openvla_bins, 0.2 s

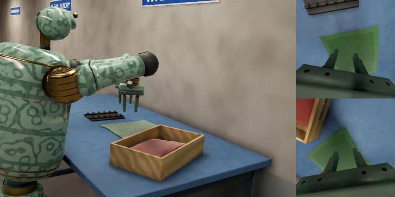R -85 51 1511, -8 98 19, -98 -4 -18, 44. L -123 14 1707, -6 98 20, 99 3 15, 44. Base. Camera 496, 6 -98 -20

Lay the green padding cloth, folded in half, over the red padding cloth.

151 139 140 130 107 124 101 131 141 135 129 108 124 103 128 128 128
